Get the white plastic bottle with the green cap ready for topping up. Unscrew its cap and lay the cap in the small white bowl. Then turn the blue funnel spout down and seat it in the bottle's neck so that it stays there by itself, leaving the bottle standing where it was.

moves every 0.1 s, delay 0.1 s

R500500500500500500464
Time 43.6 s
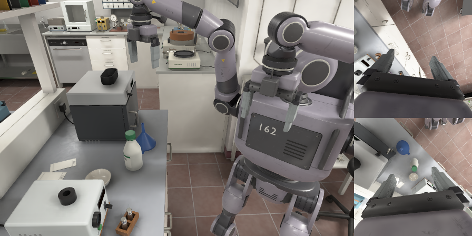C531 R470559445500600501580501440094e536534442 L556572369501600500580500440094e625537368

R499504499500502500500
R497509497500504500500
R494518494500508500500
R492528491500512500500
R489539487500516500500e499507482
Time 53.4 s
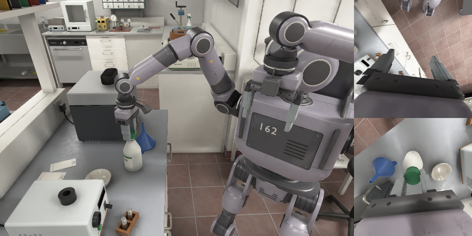C531 R454624427499600500473499404037e517540446 L557572369500600500580500440094e625537368

R500487500e511497488
R502485500e510498487
R500486500e507499491
R499491500e504500493
hold
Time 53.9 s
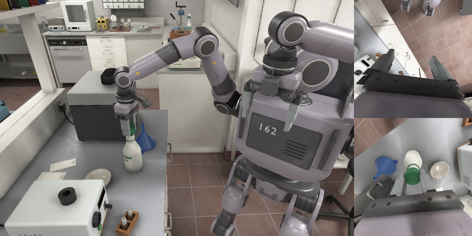C531 R454618427499600499472499404037e522539441 L556572369501600500580500440094e625537368

hold
R500500500
hold
hold
R499497499
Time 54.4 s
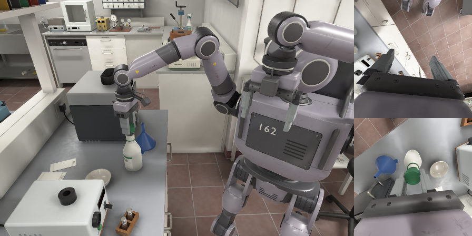C531 R453617427499600500473499404037e522539441 L556572369501600500580500440094e625537368

R496494497e499503492
R487492490e494510482
R479493483e486517477
R472501476e476523480
R468511473e469530480
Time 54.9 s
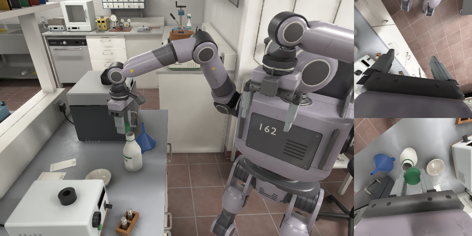C531 R447614422499600500472499404037e516546433 L556572369501600500580500440094e625537368

R467525474500500499500e468538478
R469537476e469543478
R473548478e473546479
R476553480e476549481
R480549484e479545488
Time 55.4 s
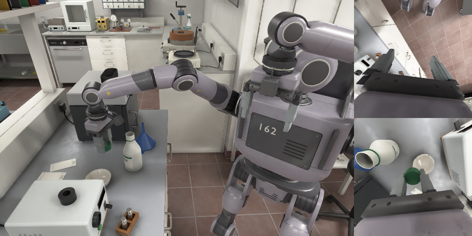C531 R431631408500600501473501404037e500569421 L556572369501600500580500440094e625537368

R483542487499500500500e482542494
R488529491e487533497
R493519494
R497509496
hold
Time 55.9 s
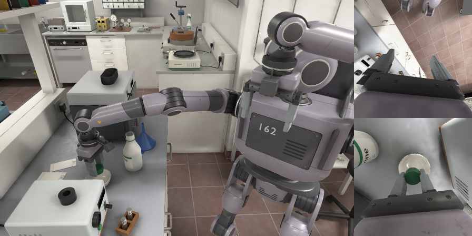C531 R425648403500600500473500404037e494584420 L556572369501600500580500440094e625537368

hold
hold
hold
R499504500
R499509500
R499515500
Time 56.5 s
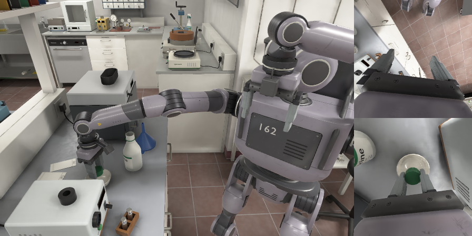C531 R424650403500600500473500404037e494585420 L556572369501600500580500440094e625537368

R499518500
R499518500
R499516500
R500512500
R500508500e501508496
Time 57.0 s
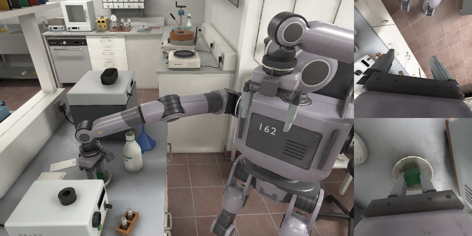C531 R424659403500600500473500404037e493590419 L556572369501600500580500440094e625537368

hold
hold
hold
R500500500500500500510
R500500500500500500506
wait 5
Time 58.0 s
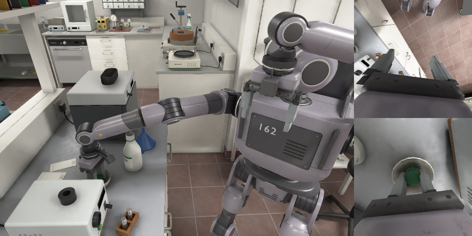C531 R424659403500600500473500404041e493591418 L556572369501600500580500440094e625537368

hold
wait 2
R500497500
R500491500
R500482502500501501500
R499474505500503503500
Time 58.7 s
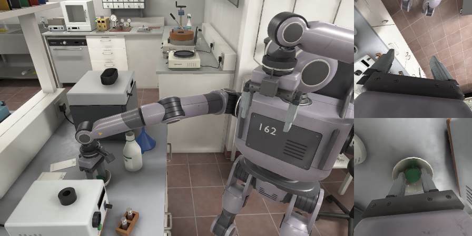C531 R424657403500600500473500404043e494588418 L556572369501600500580500440094e625537368

R498467513501506507500
R497464523501510512500
R497464534500514518500
R497464543500517522500
R499463548498519526500
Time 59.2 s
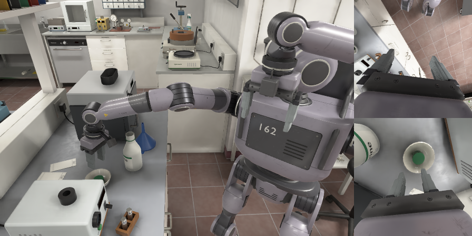C531 R423639414478598501457492410043e508570413 L556572369501600500580500440094e625537368

R501462550496520528500
R506463548494518528500
R509465543492516528500e534457519
R510474534492513524500e526453536
R510484524493509517500e514451561
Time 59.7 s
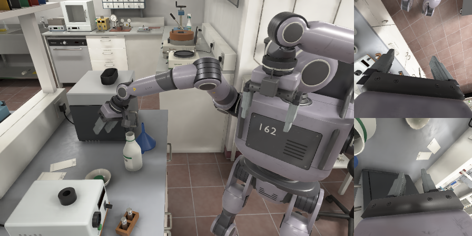C531 R425619438434575504444455430043e526548420 L556572369501600500580500440094e625537368

R509488518493506514500
R509487513493504514500e501468591
R510489510493502513500e500483576
R509491507492501512500e503493543
R508493506491500511500e507496512
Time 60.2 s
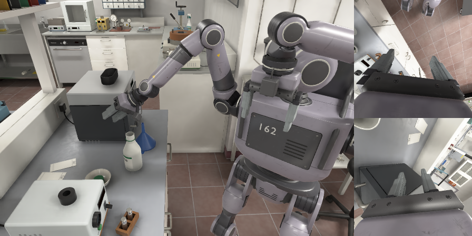C531 R430613445418557501453433442043e528533458 L556572369501600500580500440094e625537368

R509494506492500510500e509497496
R510494506491499509500e509498494
R513495509488498509500e507498495
R516497512485496509500e504499498
R519498512483494509500e500500503
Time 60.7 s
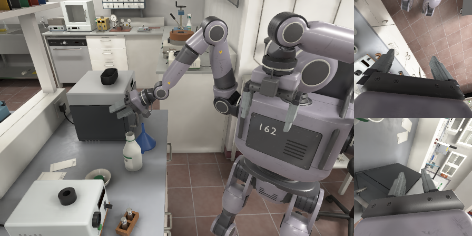C531 R436610450409540490468416456043e532532457 L556572369501600500580500440094e625537368

R521500517480492507500e495502508
R524501524476490503500e489503515
R529505529473489499500e482505521
R537510531469489493500e478508526
R543517529465490487500e470514527
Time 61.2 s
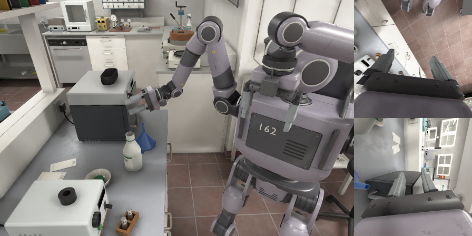C531 R450612462411525462477403491043e525534466 L556572369501600500580500440094e625537368

R541522524463492482500e460521522
R533526517462496479500e451530516
R523529510462500477500e449537515
R515531503462504477500e458538521
R508532499461507478500e468538527
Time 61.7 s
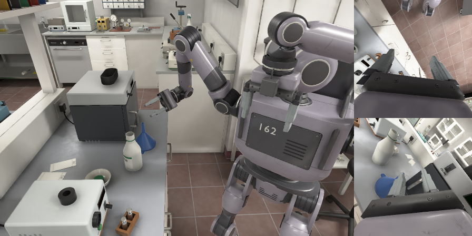C531 R468624472423520440444433549043e502550476 L556572369501600500580500440094e625537368

R502530496462509481500e478535532
R498526495466510484500e482533525
R497521495473510487500e487527518
R497514497481507491500e493518513
R498508498488504495500
